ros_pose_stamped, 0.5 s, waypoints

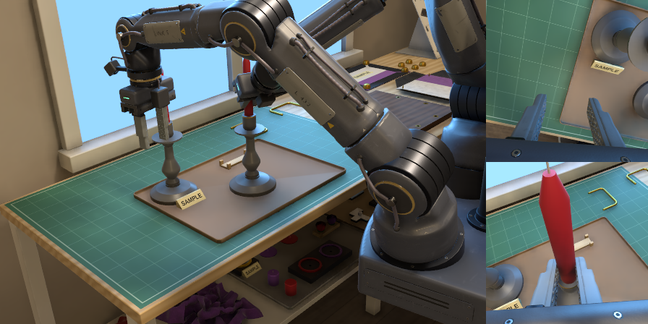R 524 1 225, 66 -40 -63, -53 -85 -1, 19. L 600 237 206, -1 -1 -100, 0 -100 1, 46. Base. Camera -233 1010 668, 56 -71 -43, -80 -59 -5
right_pose: {position: {x: 0.5241, y: 0.0013, z: 0.2255}, orientation: {x: 0.868, y: -0.249, z: 0.414, w: 0.114}}
right_gripper: {position: 0.0185}
left_pose: {position: {x: 0.6004, y: 0.2371, z: 0.2061}, orientation: {x: 1.000, y: 0.000, z: -0.004, w: 0.004}}
left_gripper: {position: 0.0463}
base: {forward: 0.0000, left: 0.0000, turn_left: 0.000}

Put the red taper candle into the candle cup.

right_pose: {position: {x: 0.5240, y: 0.0014, z: 0.2217}, orientation: {x: 0.868, y: -0.249, z: 0.414, w: 0.114}}
right_gripper: {position: 0.0455}
left_pose: {position: {x: 0.6005, y: 0.2371, z: 0.2061}, orientation: {x: 1.000, y: 0.000, z: -0.004, w: 0.003}}
